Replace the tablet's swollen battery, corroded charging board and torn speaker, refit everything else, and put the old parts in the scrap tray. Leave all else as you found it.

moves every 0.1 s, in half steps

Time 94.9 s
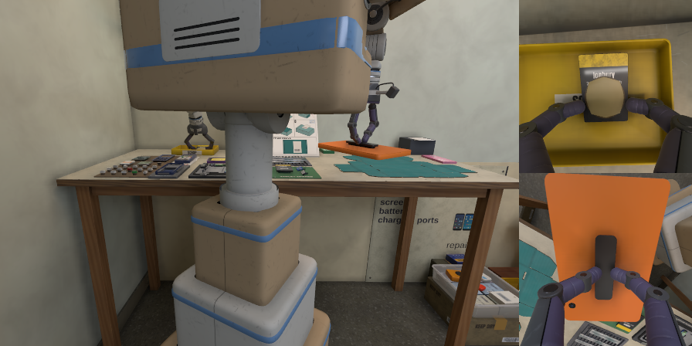C514 R570521440500600500414500449010t500487644i500514645e605424408 L426552572501592539600500498047t500532632i500468632e414460496

L500504497
hold
hold
Lt500490496i500515495
L501494496t500497499i500505499
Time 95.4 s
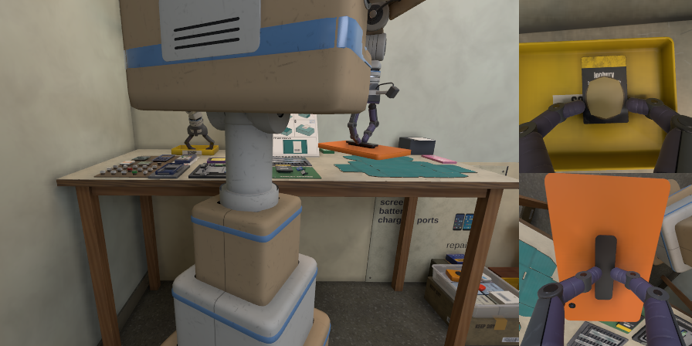C514 R570521440500600500414500449010t500487644i500514645e605424408 L426553572501592539600500498047t500532632i500468632e415461496

L501490496t500501502i500499502
L501488496i500498503
L500482494t500501501i500498502
L500476494t500502501
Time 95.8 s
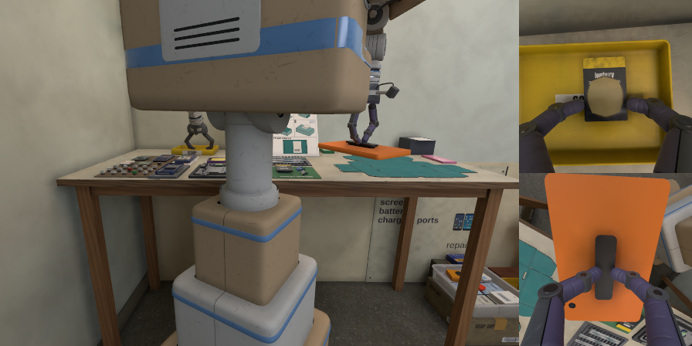C514 R570521440500600500414500449010t500487644i500514645e605424408 L426551572501592539600500498050t500533634i500466634e414460496

L500468497i500499500
L500464497
L501460496t500501500
L503458494
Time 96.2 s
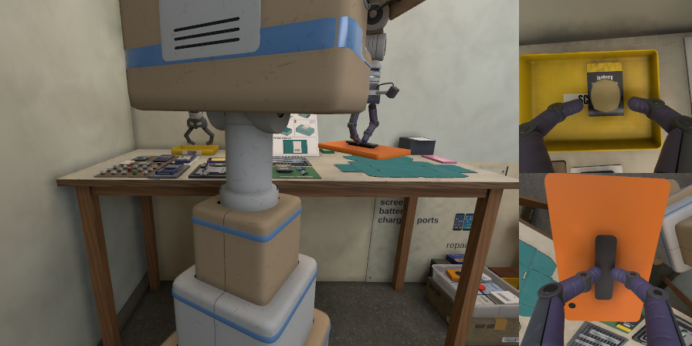C514 R570521440500600500414500449010t500487644i500514645e605424408 L426544572501592540600500498053t500535634i500466634e411455496

L510462487497500500500
L520466478
L536474459494500500500
L553478443492498500500
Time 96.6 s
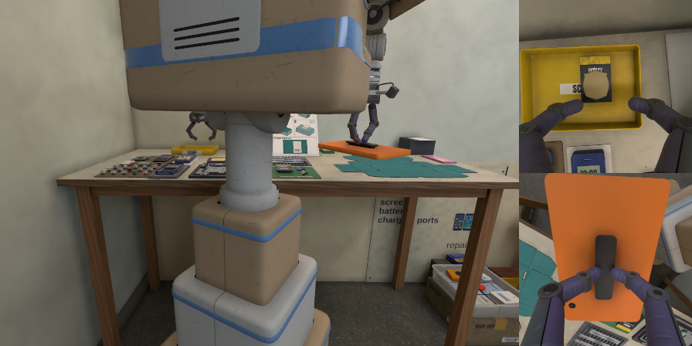C514 R570521440500600500414500449010t500487644i500514645e605424408 L432538566501593537600500498053t500535634i500466634e408451495

L566484433492498500500
L571490427492500500500
L571494427490500501500
L570496426490498501500
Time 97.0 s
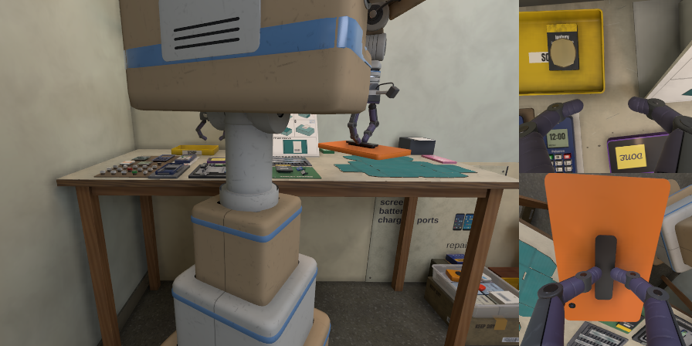C514 R570521440500600500414500449010t500487644i500514645e605424408 L446537551500595531600500499053t500535634i500466634e408449496

L571496427490498498500
L573498426490500498500e538496513
L571498427489500500500e548496515
L570496426490500501500e549500513
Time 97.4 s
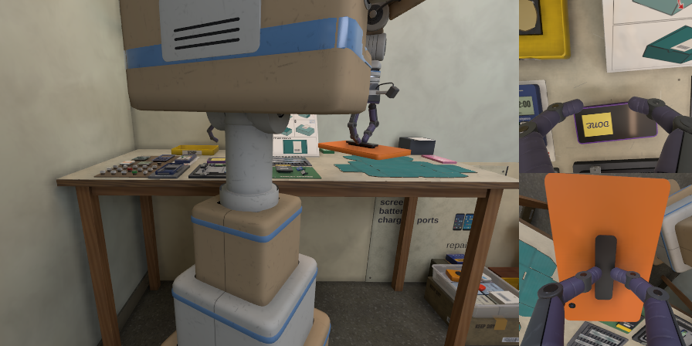C514 R570521440500600500414500449010t500487644i500514645e605424408 L462537536500597525600500499053t500535634i500466634e415449498

L571496424492500500500e558500513
L571498427492500500500e562492512
L570496429489498500500e572480511
L571496427489498500500e571480506
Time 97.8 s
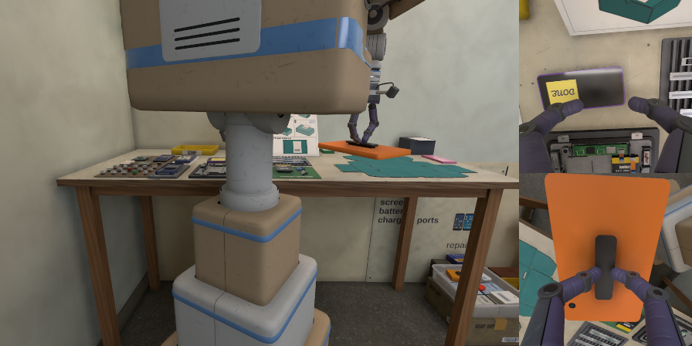C514 R570521440500600500414500449010t500487644i500514645e605424408 L477537520500598518600500500053t500535634i500466634e427446500

L570496426492500500500e576484504
L570496426492500500500e578484499
L570496429492500500500e576492495
L571498427490500498500e576500492
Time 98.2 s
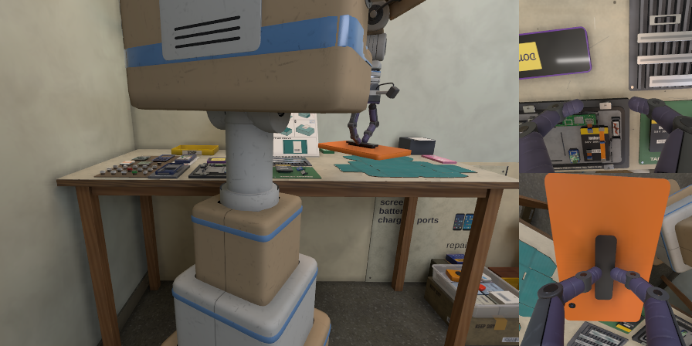C514 R570521440500600500414500449010t500487644i500514645e605424409 L492537505500599512600500500053t500535634i500466634e443443500

Re499500501 L570498429490500498500e578494485
L569496430492498500500e578492480
L569500427492498500500
L570502426492500500500
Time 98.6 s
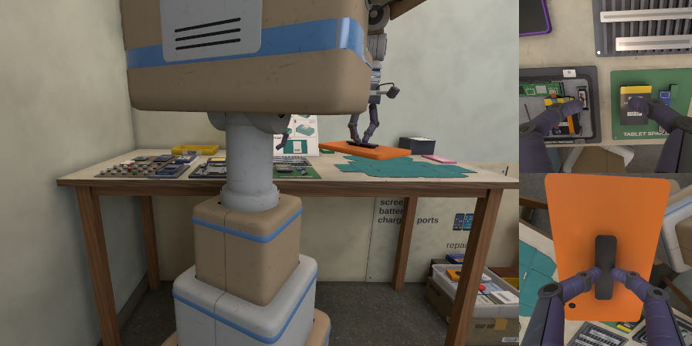C514 R570521440500600500414500450010t500487644i500514645e605424408 L508537489500600506600500501053t500535634i500466634e460443496

L566514430492500500500
L557526441492500500500
L543538455493500499500
L524542473496500499500
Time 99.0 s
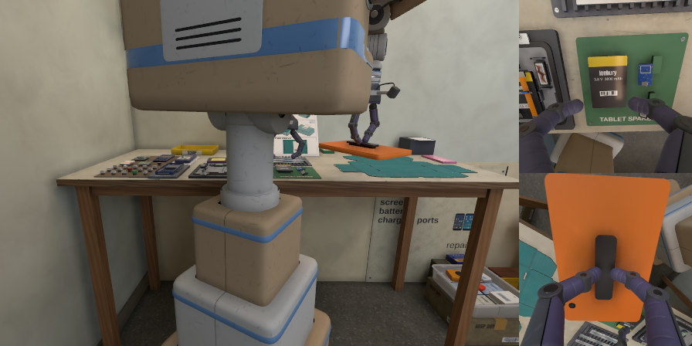C514 R570521439500600500414500449010t500487644i500514645e605424408 L519544478499600501600501501053t500535634i500466634e473448490

L510532487
L500516494
hold
L497500500
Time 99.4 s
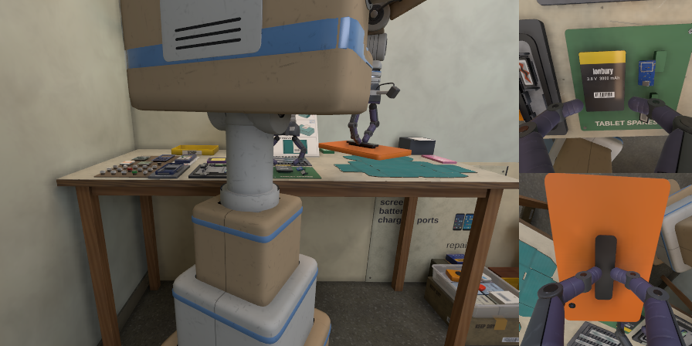C514 R570521440500600500414500449010t500487644i500514645e605424408 L520548477499600500600501501053t500535634i500466634e475452488

hold
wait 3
L496498499
L494498500
hold
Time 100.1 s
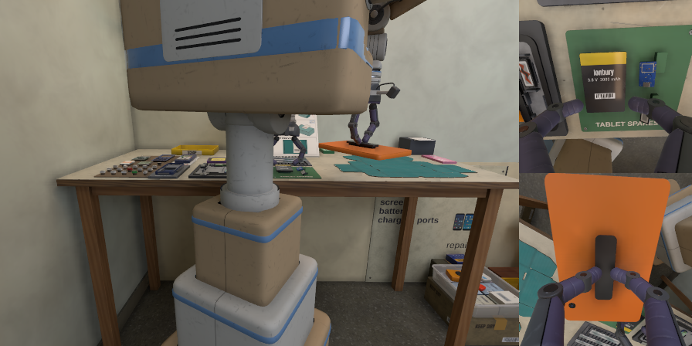C514 R570521439500600500414500449010t500487644i500514645e605424408 L520548477500600500600500501053t500535634i500466634e474452489

hold
hold
L499506499
L499514499
L497516497
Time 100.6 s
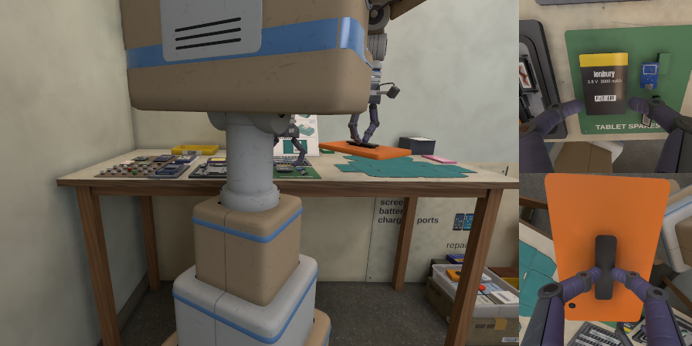C514 R570521439500600500414500449010t500487644i500514645e605424408 L519550477500600500600500501053t500535634i500466634e475453489

L499510499
L499506499
L497504497
hold
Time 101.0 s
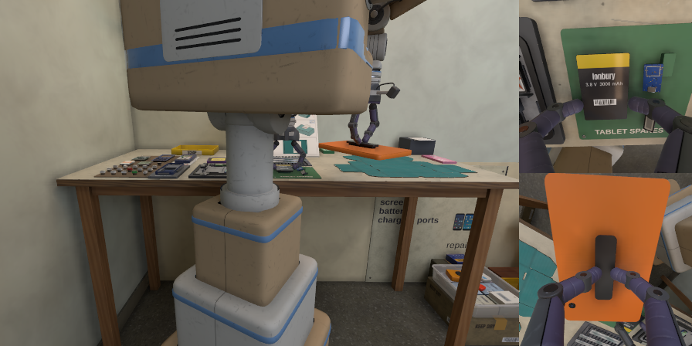C514 R570521439500600500414500449010t500487644i500514645e605424408 L520552477500600500600500501053t500535634i500466634e475455488

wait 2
Lt500495496i500505496
hold
Lt500498498i500499500
Lt500499501i500504501
Lt500498501i500505500
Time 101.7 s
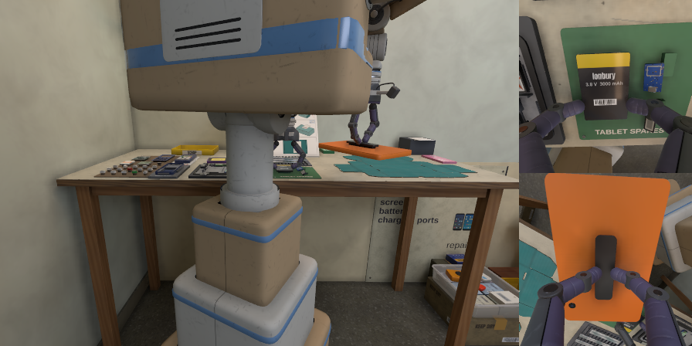C514 R570521439500600500414500449010t500487644i500514645e605424408 L519552477500600500600500501048t500532631i500468632e475455488

Lt500498500i500505499
Lt500497499i500505498
Lt500496498i500506497
Li500507497
Lt500495498i500508497
hold
Lt500494498i500510497
hold
Lt500492497i500512496
hold
Lt500491497i500514495
L497496500
L497494500t500490496i500516494
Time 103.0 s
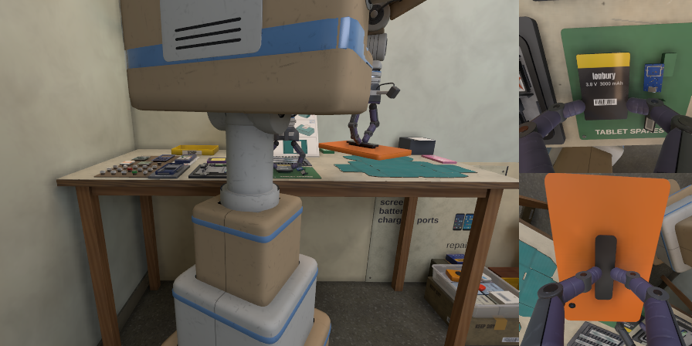C514 R570521439500600500414500449010t500487644i500514645e605424408 L519552477500600500600500501048t500532632i500468632e475455488

L499492499
L499492499t500489496i500517494
L499490499t500488496i500518493
L499486499
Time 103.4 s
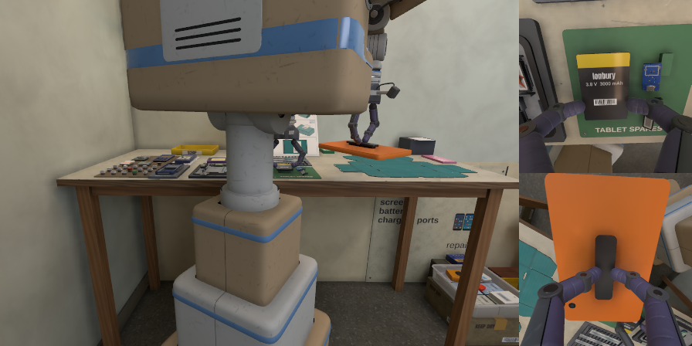C514 R570521439500600500414500449010t500487644i500514645e605424408 L519550477500600500600500501047t500532632i500468632e475454488

L499482499t500487495i500520492
L490476498
L477472497
L456474495
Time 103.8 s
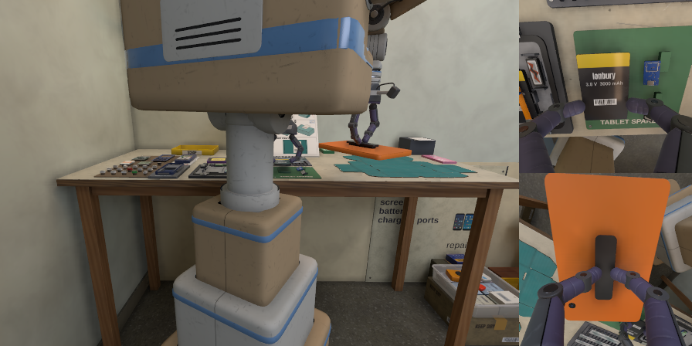C514 R570521439500600500414500449010t500487644i500514645e605424408 L516546477500600500600500501047t500532632i500468632e473451490

L431478492
L410484491
L398490490
L394496489e418492527
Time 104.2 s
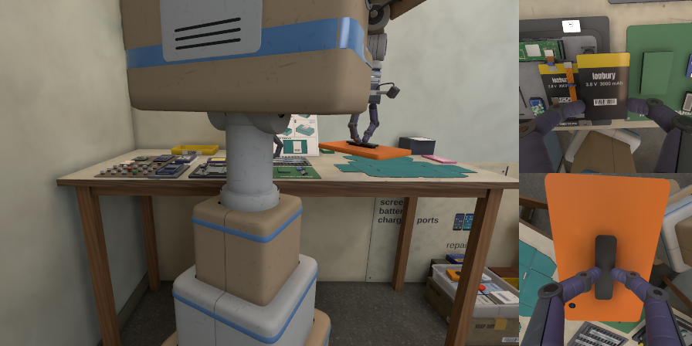C514 R570521440500600500414500449010t500487644i500514645e605424408 L500543476500600501600500501047t500532632i500468632e458449497

L393498488
L394498489
L395498490
L398502490
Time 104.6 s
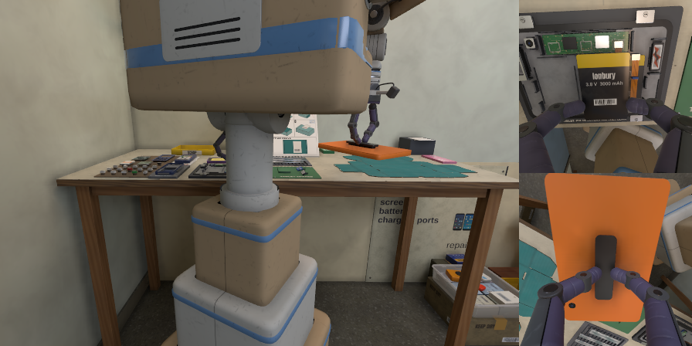C514 R570521440500600500414500449010t500487644i500514645e605424408 L474543474501600500600499501047t500532632i500468632e439449501

L403508489
L422514489
L448518492
L470518495
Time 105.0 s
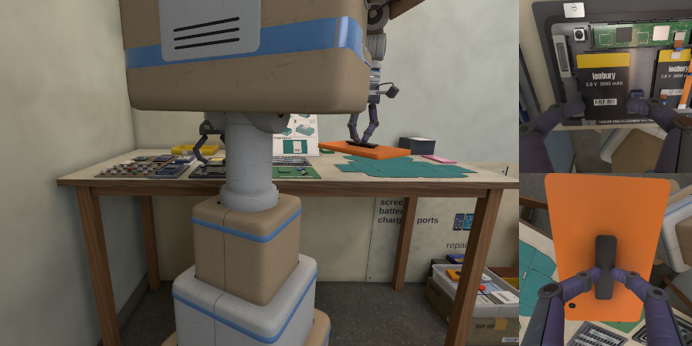C514 R570521440500600500414500449010t500487644i500514645e605424408 L459547472500600500600500501047t500532632i500468632e422452499

L489518497
L499512499
hold
hold
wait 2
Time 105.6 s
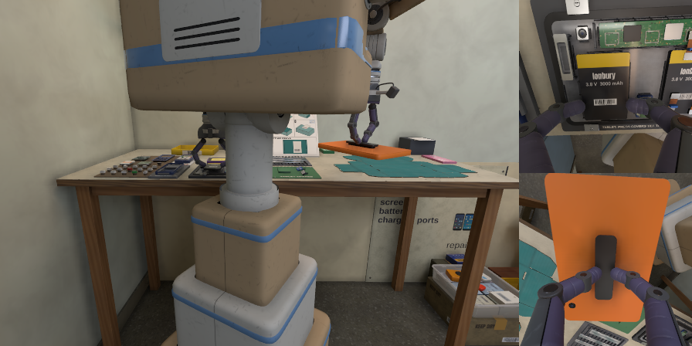C514 R570521440500600500414500449010t500487644i500514645e605424408 L459550472500600500600500501047t500532632i500468632e421454499

hold
L504498496
hold
hold
hold
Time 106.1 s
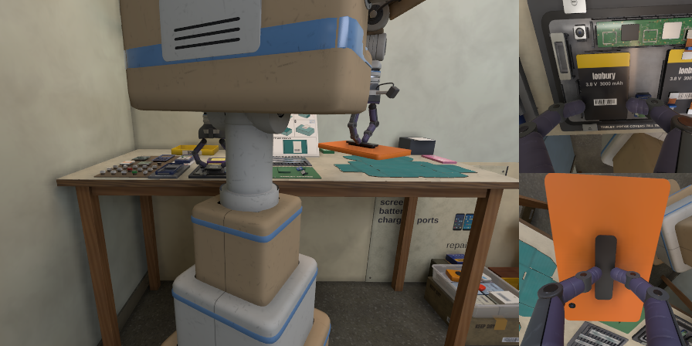C514 R570521440500600500414500449010t500487644i500514645e605424408 L459550472500600500600500501047t500532632i500468632e422455499

L500500497
L501504499
L501504499
L499504499
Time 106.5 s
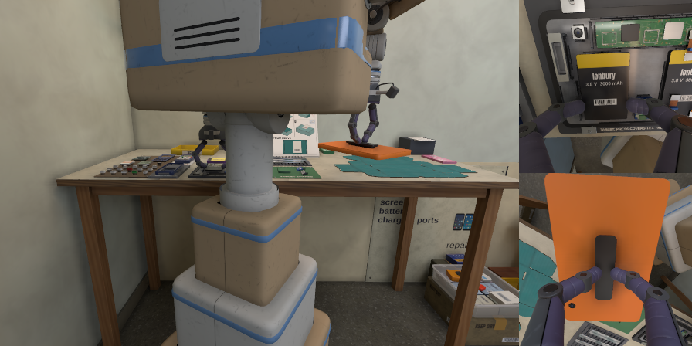C514 R570521440500600500414500449010t500487644i500514645e605424408 L459551472500600500600500501047t500532632i500468632e422455499

hold
L497500500
L500498500
L504498499
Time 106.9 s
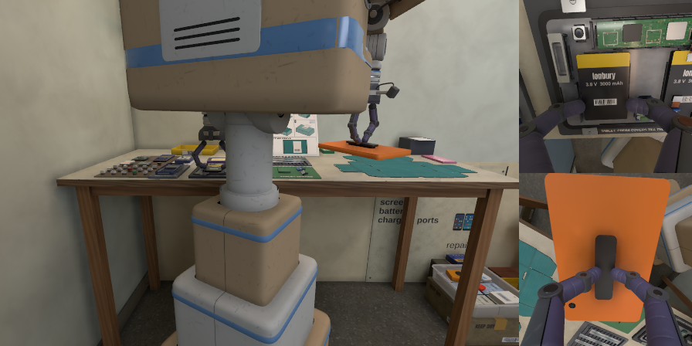C514 R570521440500600500414500449010t500487644i500514645e605424408 L459551472500600500600500501047t500532632i500468632e421456499

L504498496
L501498493
L499498493
hold
hold
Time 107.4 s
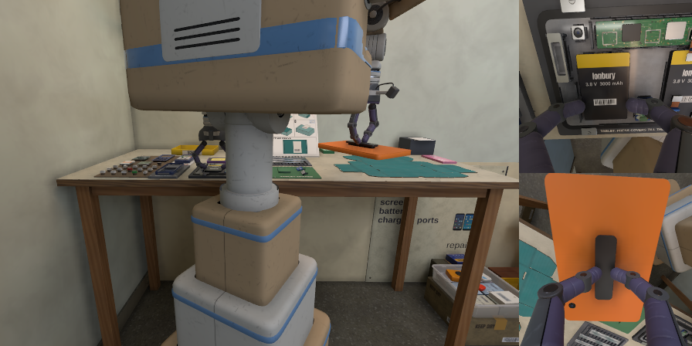C514 R570521440500600500414500449010t500487644i500514645e605424408 L459551472500600500600500501047t500532632i500468632e422456499

L500500494
L499502496
L500504497
L500504497
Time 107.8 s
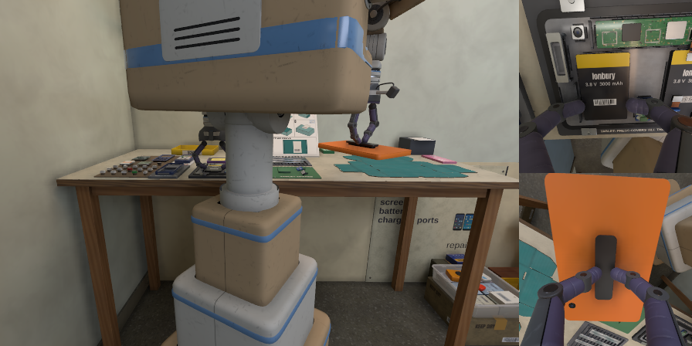C514 R570521440500600500414500449010t500487644i500514645e605424408 L459552472500600500600500501048t500532632i500468632e421456499

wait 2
L500502497t500494498i500511497
L500498497t500500501i500501500
L500496497t500502503i500498503
L500492497i500498503
L499486496e500488503
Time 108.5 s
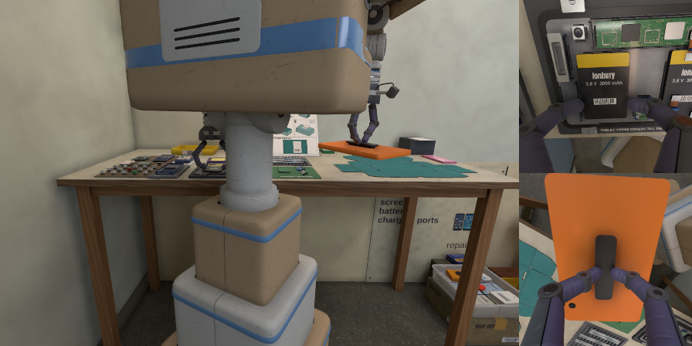C514 R570521440500600500414500449010t500487644i500514645e605424408 L459551472500600500600500501051t500534634i500466634e422456499

L499484496e503484503
L500488497t500501500
Li500499500
hold
hold
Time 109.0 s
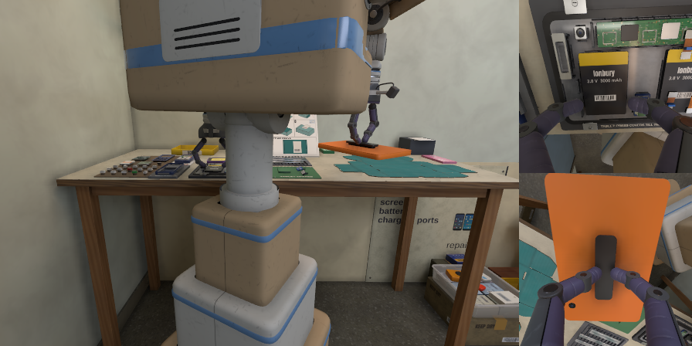C514 R570521440500600500414500449010t500487644i500514645e605424408 L459549472500600500600500501053t500535634i500465635e422453499

L503488497500484500500t500495496i500504496
L504480496500468500500
L507480496500462500500i500504497
L510484496500460500500i500503499
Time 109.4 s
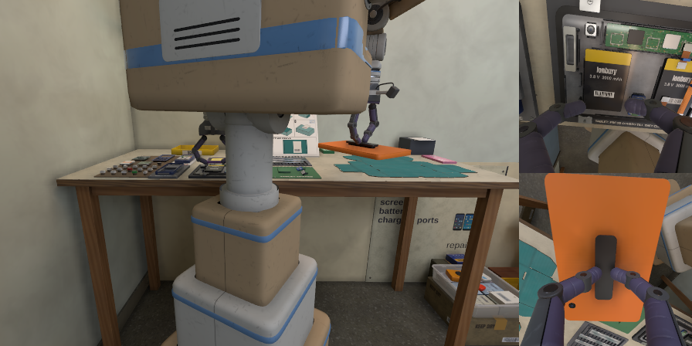C514 R570521440500600500414500449010t500487644i500514645e605424408 L460547472500600500598500519044t500530631i500469631e423452500

L511488494500460500500i500505500
L511492494500462500500t500499500
L514496494500462500500t500498499i500506499
L514496494500462500500t500494498i500510496
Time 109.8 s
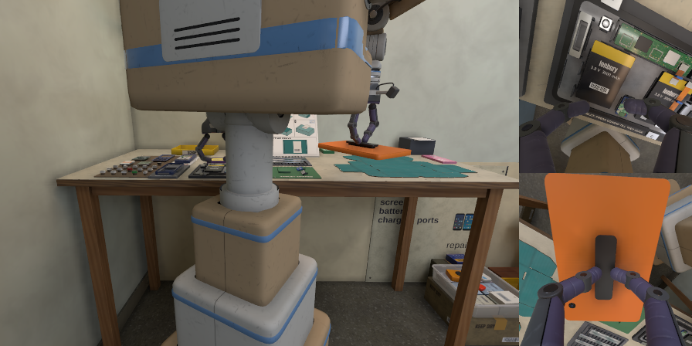C514 R570521440500600500414500449010t500487644i500514645e605424408 L462545471500600500588500547038t500529630i500474631e426451500

L513496493500462500500t500496499i500504498
L511498494500462500500t500499501i500497501
L511498494500464500500e518494502
L511498494500464500500
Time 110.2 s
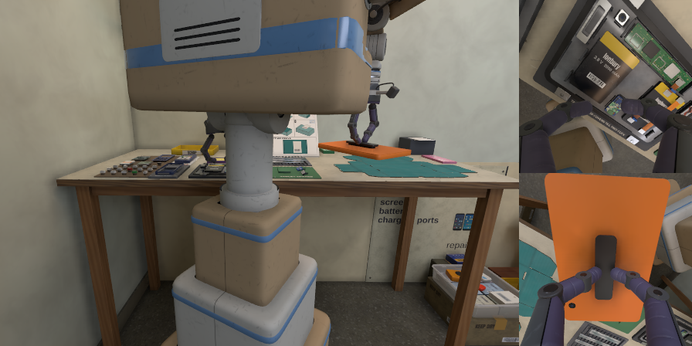C514 R570521440500600500414500449010t500487644i500514645e605424408 L465545470500600500572500569033t500526630i500476630e429451500

L513498496500462500500
L511498494500462500500
L513496493500462500500
L513496493500462500500
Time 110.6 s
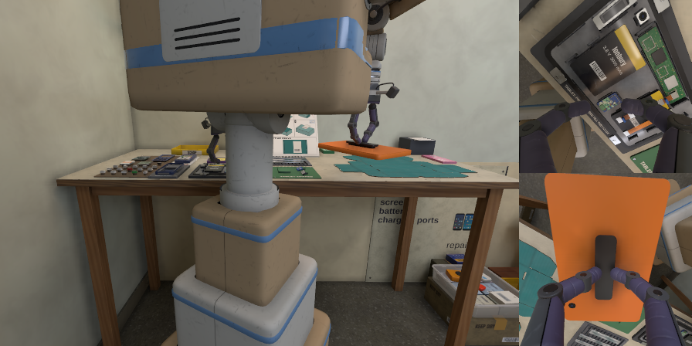C514 R570521440500600500414500449010t500487644i500514645e605424408 L468545470500600499549500587035t500526630i500475631e432451501

L511498494500462500500
L513500496500462500500
L513504496501462501500
L510508496501464501500
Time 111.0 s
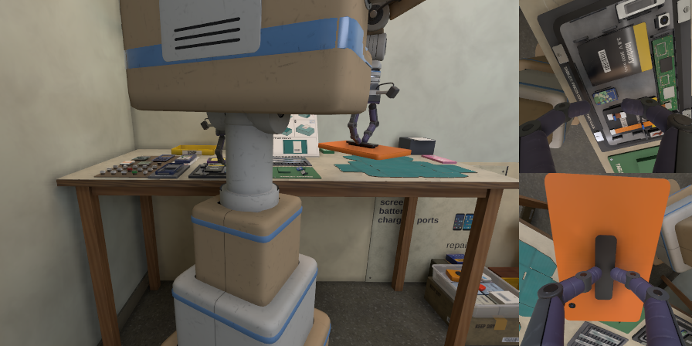C514 R570521440500600500414500449010t500487644i500514645e605424408 L470546469500600500526500597035t500526630i500475631e436452500

L507512496501462499500
L504514496501466499500
L501514496500478500500
L500514497
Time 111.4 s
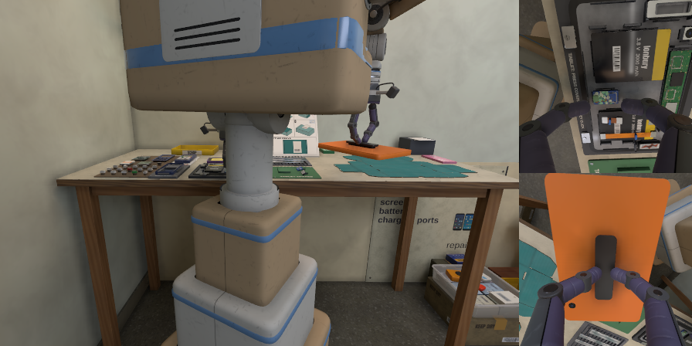C514 R570521440500600500414500449010t500487644i500514645e605424408 L472549469500600500500500600035t500526630i500475631e437456500

L499512499
L499510499
L500508497
L500504497
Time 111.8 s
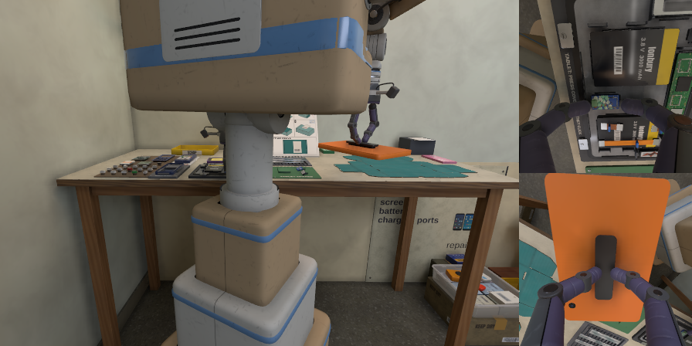C514 R570521440500600500414500449010t500487644i500514645e605424408 L472552469500600500499500600035t500526630i500475631e437458500

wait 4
L499498499
hold
hold
hold
Lt500494500i500505500
hold
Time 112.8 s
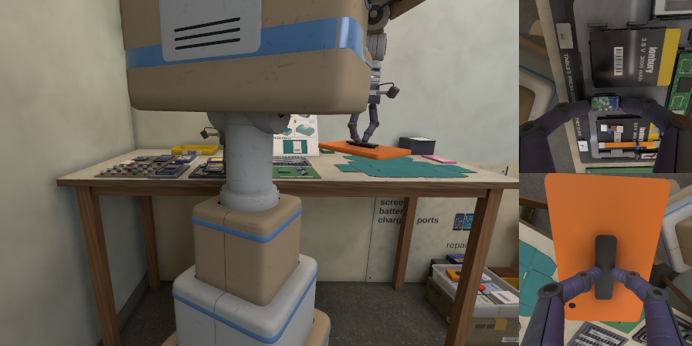C514 R570521440500600500414500449010t500487644i500514645e605424408 L472553469500600500499500600033t500525630i500476631e437458500

Li500505500
Lt500501499i500502499
Lt500498497i500506497
Lt500495496i500510495
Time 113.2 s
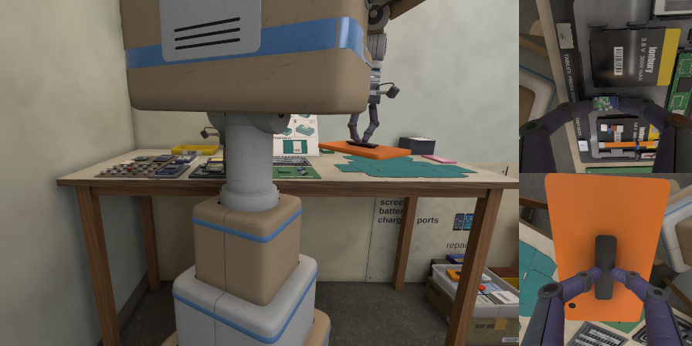C514 R570521440500600500414500449010t500487644i500514645e605424408 L472552469500600500499500600028t500523630i500478630e437458500

Lt500494497i500510496
Lt500493497i500511495
Li500511496
hold
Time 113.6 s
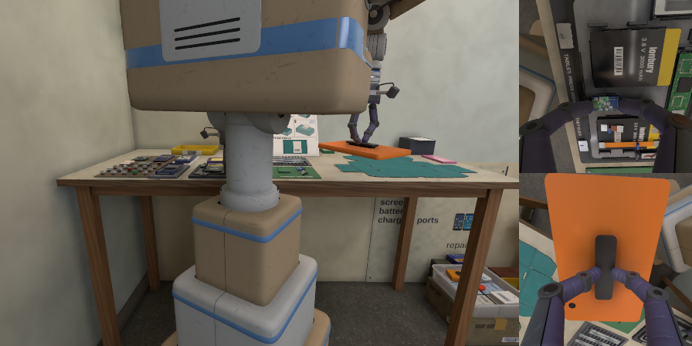C514 R570521440500600500414500449010t500487644i500514645e605424408 L472552469500600500499500600028t500523630i500479630e437458500

hold
L499496499
hold
L500494497
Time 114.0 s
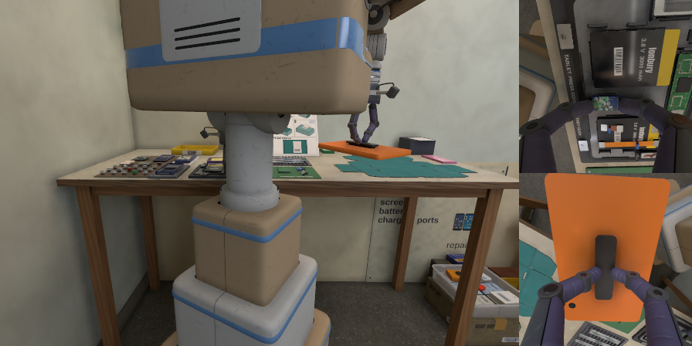C514 R570521440500600500414500449010t500487644i500514645e605424408 L471552469500600500499500600028t500523630i500479630e437458500

L500492497
L500490497
L500488497
L500484497
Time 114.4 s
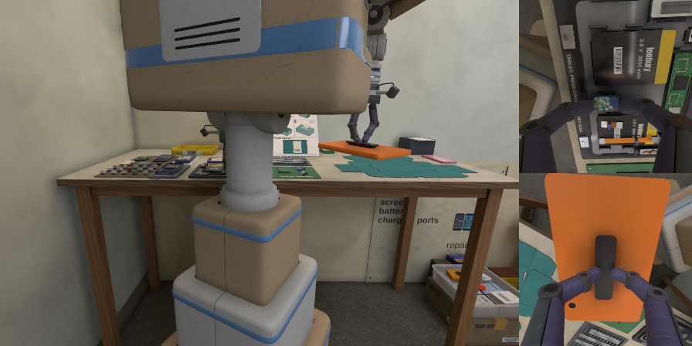C514 R570521440500600500414500449010t500487644i500514645e605424408 L472550469500600500499500600028t500523630i500479630e437457500

L499478499500502500500
L494462508500508500500e490462504
L487446521501516501500
L478444541503526503500
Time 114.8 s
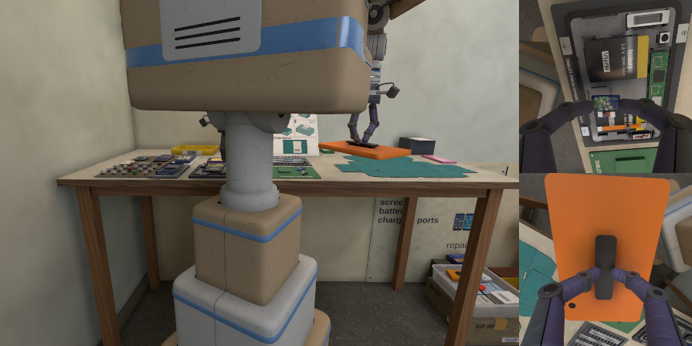C514 R570521440500600500414500449010t500487644i500514645e605424408 L470543471500600500505500600028t500523630i500479630e434450501

L470456561504534504500
L462472573504538504500
L458484580504540504500
L457494582504540504500
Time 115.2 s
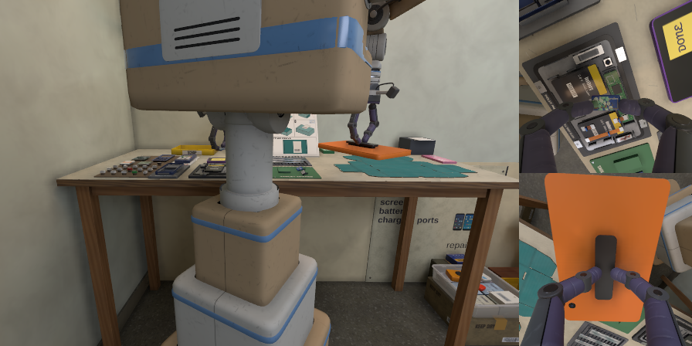C514 R570521440500600500414500449010t500487644i500514645e605424408 L462537489498600504535497594028t500523630i500479630e420443499

L458496580504538504500
L458498580504540504500
L458498580507540504500
L460496579507538504500
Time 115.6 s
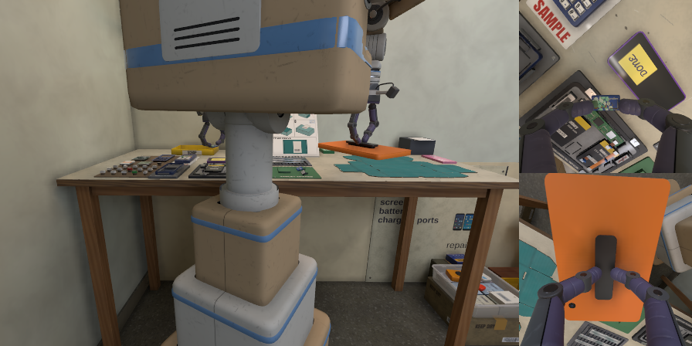C514 R570521440500600500414500449010t500487644i500514645e605424408 L452537507497600507560496580028t500523630i500479630e409443496

L461496580506540503500e480494491
L461496577506540503500e492492494
L460496579507540504500
L460496579507538504500
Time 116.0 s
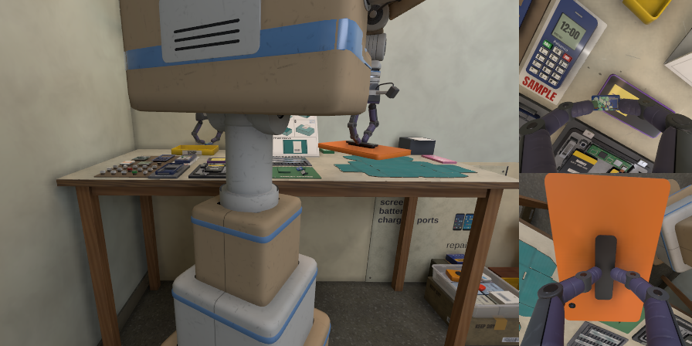C514 R570521440500600500414500449010t500487644i500514645e605424408 L445537523497599511579496562028t500523630i500479630e405441494

L458496580504538504500
L460496582504540504500
L460496582507542504500
L460498579507540504500
